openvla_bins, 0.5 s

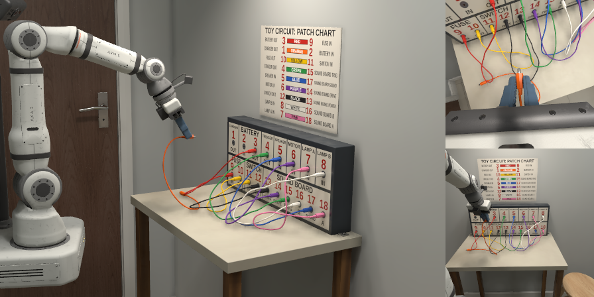R -109 -44 1948, 47 83 29, 24 19 -95, 11. Base. Camera 592, 1 -98 -20

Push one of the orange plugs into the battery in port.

176 137 202 128 105 124 0 128 128 128
